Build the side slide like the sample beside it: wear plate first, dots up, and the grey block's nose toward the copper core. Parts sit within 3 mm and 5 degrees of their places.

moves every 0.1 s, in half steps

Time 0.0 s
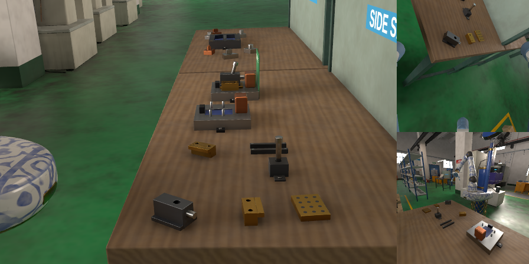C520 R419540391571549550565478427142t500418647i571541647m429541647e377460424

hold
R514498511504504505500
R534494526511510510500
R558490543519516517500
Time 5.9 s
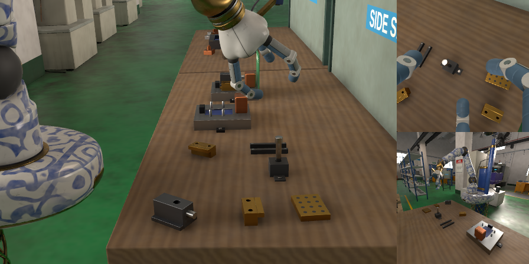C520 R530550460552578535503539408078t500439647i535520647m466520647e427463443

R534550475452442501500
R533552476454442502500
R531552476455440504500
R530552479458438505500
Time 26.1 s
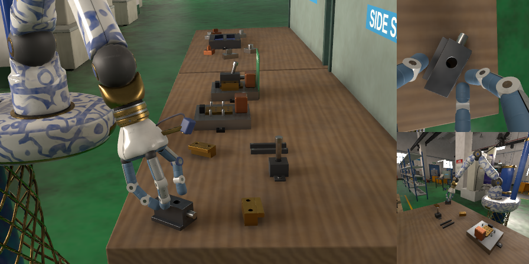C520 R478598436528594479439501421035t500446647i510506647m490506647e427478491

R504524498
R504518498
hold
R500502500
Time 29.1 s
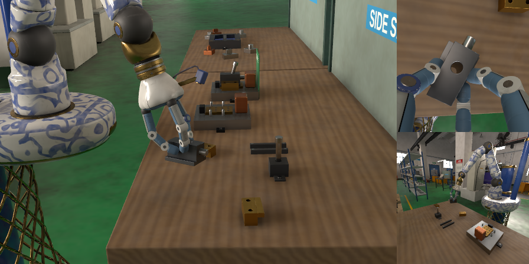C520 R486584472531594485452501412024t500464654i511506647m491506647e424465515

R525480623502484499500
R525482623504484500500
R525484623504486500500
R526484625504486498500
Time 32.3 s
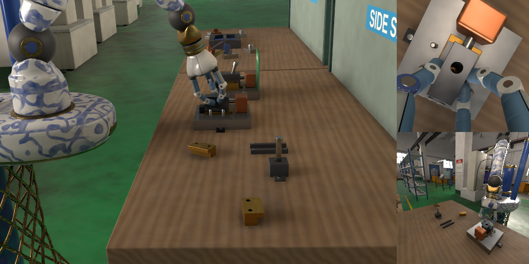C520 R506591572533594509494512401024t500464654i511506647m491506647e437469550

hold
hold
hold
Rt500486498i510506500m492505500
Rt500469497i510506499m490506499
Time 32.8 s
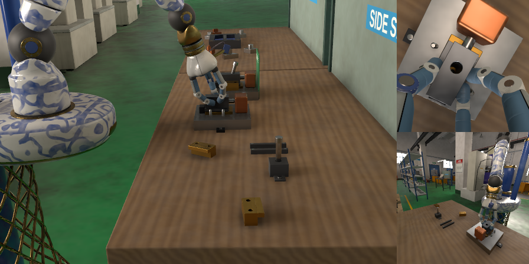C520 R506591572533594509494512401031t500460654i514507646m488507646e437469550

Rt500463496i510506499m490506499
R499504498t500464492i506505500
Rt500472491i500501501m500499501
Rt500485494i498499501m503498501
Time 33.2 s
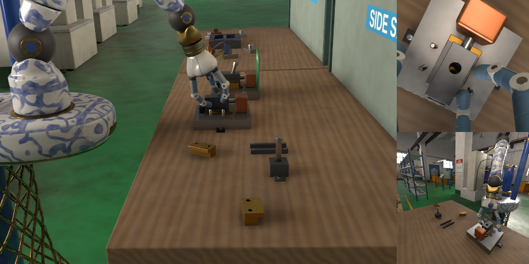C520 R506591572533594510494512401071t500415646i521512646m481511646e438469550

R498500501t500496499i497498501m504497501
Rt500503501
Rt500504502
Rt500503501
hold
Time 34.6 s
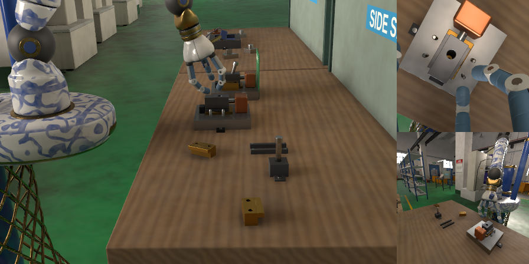C520 R504580568531595507499508400067t500414645i519510647m485509647e429464546

R504480425475466521500
R506496411469456528500
R509508403469450533500
R510516396470448534500
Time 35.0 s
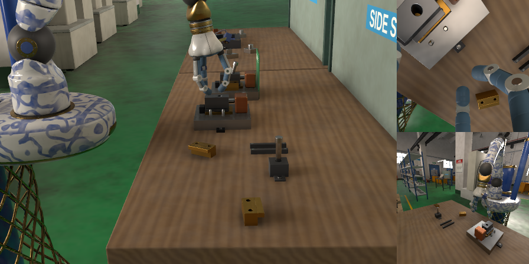C520 R505578550512599494530491405067t500414645i519510647m485509647e434467541

R510520396472448538500
R508524396474448539500
R508532401480450541500e565548473
R505538404481454540500e566554471
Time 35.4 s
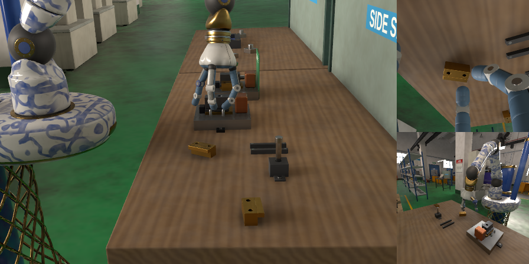C520 R506582531493598479562488422067t500414645i519510647m485509647e447475536

R505542422485462534500
R503544441489470528500
R499542461493482517500
R499534479497492508500
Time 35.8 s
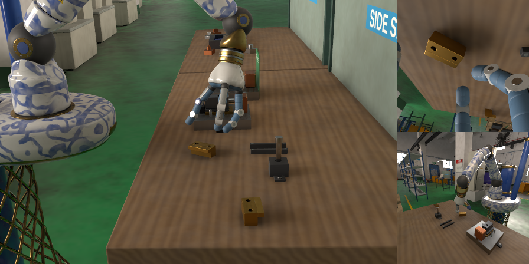C520 R506592515478592467582499442067t500414645i519510647m485509647e457484532

R498518492
hold
hold
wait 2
Ri495498500m505497500
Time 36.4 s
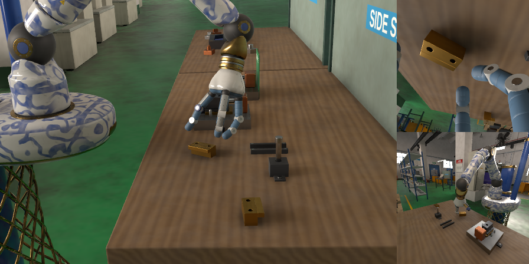C520 R506595513477591466582500443067t500414645i519510647m485509647e458486532

hold
hold
Ri495497500m504498500
Ri495497500
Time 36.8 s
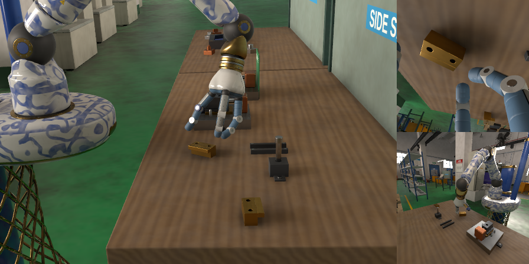C520 R506595514477591466582500443060t500414645i514508647m489506647e458486532

Ri495497499
hold
hold
hold
R496508497
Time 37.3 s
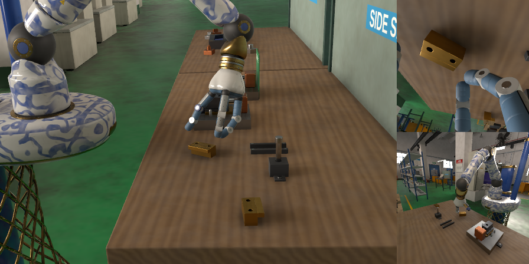C520 R506595514477591466582500443055t500414645i509505646m492505647e458486532

R496518495500498500500
R495528494
R495532494
R495530494
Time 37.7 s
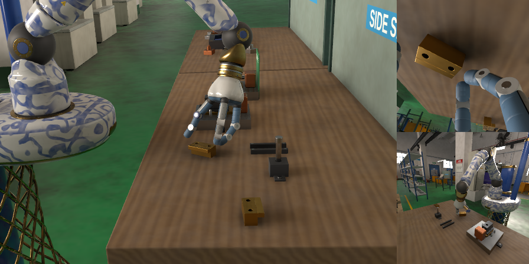C520 R505600512477591466583500444055t500414645i509505646m492505647e460488532

R495526494
R496518495
R496514497
R499508498
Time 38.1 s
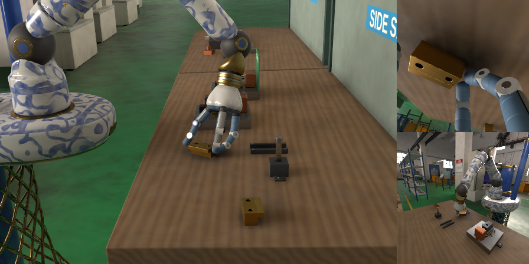C520 R504604511477591466583500444055t500414645i509505646m492505647e462490531

hold
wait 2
Rt500504500
Rt500519506
Rt500519506
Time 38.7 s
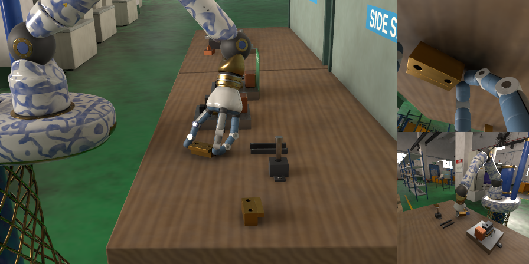C520 R504605511477591466583500444051t500420647i509505646m492505647e462490531

Rt500519505
Rt500520503
Rt500520502
Rt500520501i500498500m500498499
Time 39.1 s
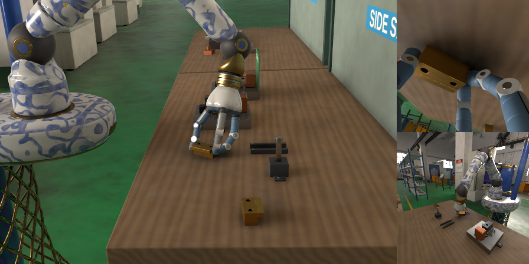C520 R504605511477591466583500444042t500437651i508508647m491508647e462490531

Rt500521501i500494500m500495498
Rt500521500i499490499m501491497
Rt500521500i498489499m503489496
Rt500521500i497488497m505487495
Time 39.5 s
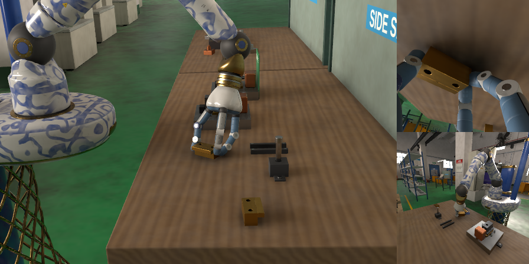C520 R504605511477591466583500444041t500441652i508510648m490510648e462490531

hold
R500498500
R500488500
R501476502
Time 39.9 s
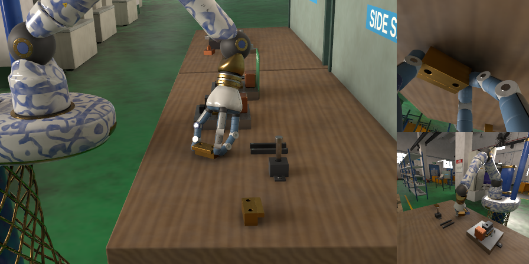C520 R504604511477591466583500444041t500441652i507510648m490510647e461489531

R501460511500498500500
R503446525500494500500
R505438547500488500500
R507438565500484500500
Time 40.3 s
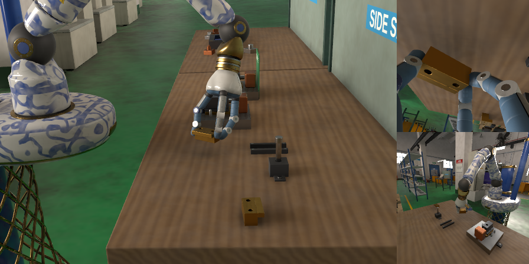C520 R505594517480591465585499448041t500441652i507510648m490510647e457484534

R512444585500480500500
R513450602499478503500
R513462611499476503500
R514470617500476500500
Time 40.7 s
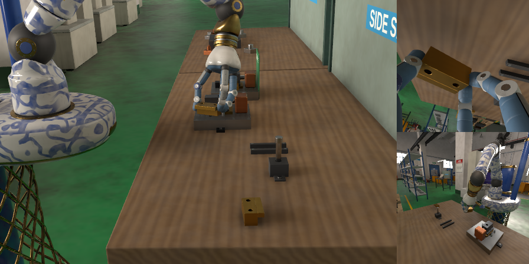C520 R507584537485591462593499463041t500441652i507510648m491510647e453480543

R516476621500476500500
R517484623500476500500e510518544
R517492623501474502500
R516498621501474502500
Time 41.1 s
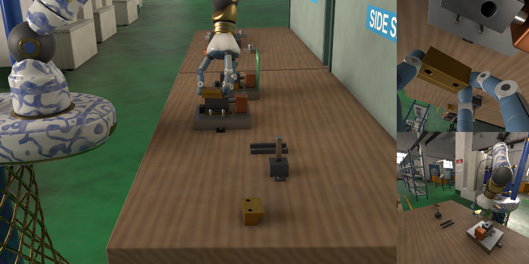C520 R511580562492591459598499480041t500441652i507510648m491510647e454483553

R514506617500476500500
R511516608502478499500
R511524588502482499500
R509532565500486500500
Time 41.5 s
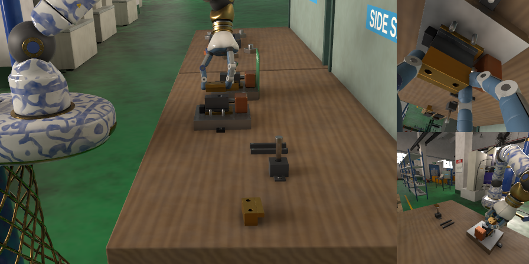C520 R513583583498591459600500494041t500441652i507510648m491510647e457491564

R505534538500492500500
R501530517
R500516504
R500504500
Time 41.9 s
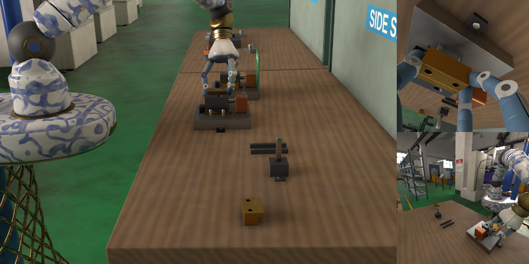C520 R514590590500591459600500499041t500441652i507510648m491510647e459496568

hold
hold
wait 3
R499496498
hold
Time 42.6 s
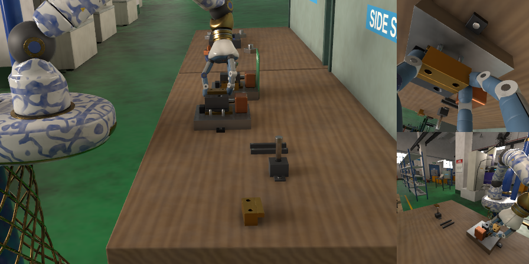C520 R514590590500591459600499499041t500441652i507510648m491510647e459496568

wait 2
R499500498
R497502495502498499500
R497504490
R497504490
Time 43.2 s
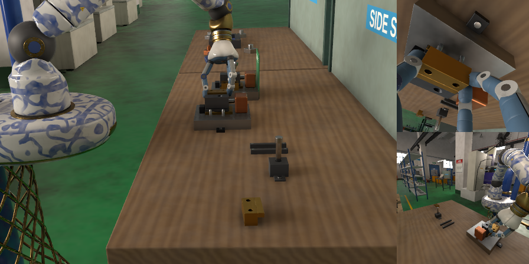C520 R514590588501592460600499500041t500441652i507510648m491509647e459495567

R498506492
R498508496
R499508498
R499510498
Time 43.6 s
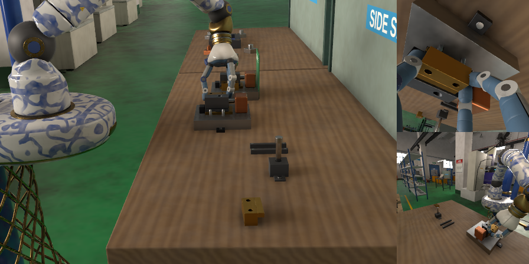C520 R514592587501592460600499500041t500441652i507510648m491509647e459495567

R499510498
R500510500
R500510500
R500510500
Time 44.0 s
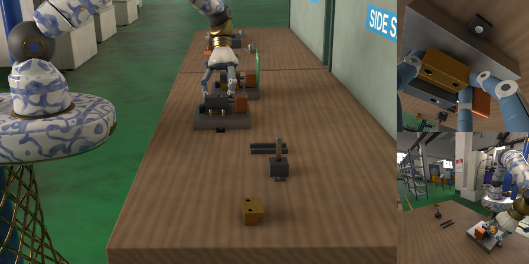C520 R514595587501592460600499500041t500441652i507510648m491510647e460497567

R500508500
R500508500
hold
hold
